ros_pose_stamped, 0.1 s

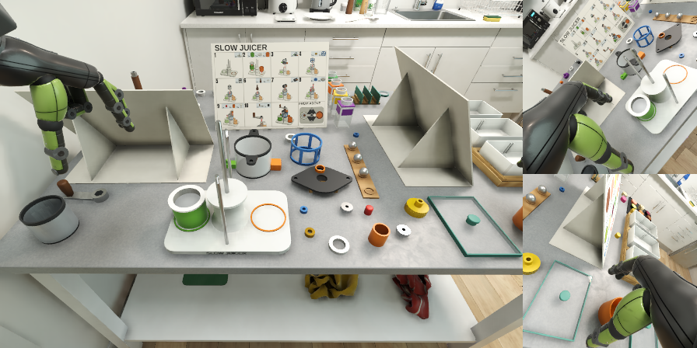R 473 -550 999, -1 1 -100, 98 -18 -1, 96, tips 15 -9 124, 24 102 125, 6 103 125, -10 40 66, -21 39 60. L 399 223 1141, 0 1 -100, -94 34 0, 95, tips 15 9 124, 23 -98 127, 7 -104 126, -10 -40 66, -21 -39 60. Base. Head 0 41. Camera 105 -1 1337, 75 0 -66, 0 -100 0
right_pose: {position: {x: 0.4732, y: -0.5498, z: 0.9993}, orientation: {x: -0.768, y: -0.641, z: 0.002, w: 0.005}}
right_gripper: {position: 0.0960}
right_thumb: {thumb_x: 0.0151, thumb_y: -0.0090, thumb_z: 0.1238}
right_index: {index_x: 0.0238, index_y: 0.1023, index_z: 0.1255}
right_middle: {middle_x: 0.0061, middle_y: 0.1030, middle_z: 0.1252}
right_ring: {ring_x: -0.0099, ring_y: 0.0399, ring_z: 0.0658}
right_little: {little_x: -0.0210, little_y: 0.0387, little_z: 0.0596}
left_pose: {position: {x: 0.3987, y: 0.2232, z: 1.1413}, orientation: {x: -0.573, y: 0.819, z: 0.003, w: 0.000}}
left_gripper: {position: 0.0954}
left_thumb: {thumb_x: 0.0151, thumb_y: 0.0094, thumb_z: 0.1239}
left_index: {index_x: 0.0234, index_y: -0.0984, index_z: 0.1265}
left_middle: {middle_x: 0.0066, middle_y: -0.1035, middle_z: 0.1255}
left_ring: {ring_x: -0.0096, ring_y: -0.0401, ring_z: 0.0662}
left_little: {little_x: -0.0215, little_y: -0.0392, little_z: 0.0596}
base: {forward: 0.0000, left: 0.0000, turn_left: 0.000}
head: {pan: 0.000, tilt: 0.719}

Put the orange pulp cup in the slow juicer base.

right_pose: {position: {x: 0.4843, y: -0.5995, z: 0.9827}, orientation: {x: -0.813, y: -0.582, z: 0.002, w: 0.000}}
right_thumb: {thumb_x: 0.0150, thumb_y: -0.0092, thumb_z: 0.1245}
right_index: {index_x: 0.0237, index_y: 0.1024, index_z: 0.1258}
right_middle: {middle_x: 0.0061, middle_y: 0.1027, middle_z: 0.1259}
right_ring: {ring_x: -0.0099, ring_y: 0.0399, ring_z: 0.0659}
right_little: {little_x: -0.0211, little_y: 0.0386, little_z: 0.0589}
left_pose: {position: {x: 0.3986, y: 0.2232, z: 1.1416}, orientation: {x: -0.573, y: 0.819, z: 0.003, w: 0.000}}
left_gripper: {position: 0.0960}
left_thumb: {thumb_x: 0.0151, thumb_y: 0.0090, thumb_z: 0.1245}
left_index: {index_x: 0.0237, index_y: -0.1023, index_z: 0.1257}
left_middle: {middle_x: 0.0065, middle_y: -0.1037, middle_z: 0.1255}
left_ring: {ring_x: -0.0096, ring_y: -0.0402, ring_z: 0.0657}
left_little: {little_x: -0.0213, little_y: -0.0392, little_z: 0.0597}
